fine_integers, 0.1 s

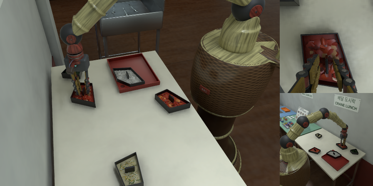R 691 -324 52, 0 0 -100, -74 67 0, 29. Base. Camera 983 460 745, -47 -58 -67, -78 62 0
69058,-32435,5153,12686,-28718,21,2901,0,0,0

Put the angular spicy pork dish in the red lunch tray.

68968,-32355,4557,12691,-28731,45,0,-6,2,0
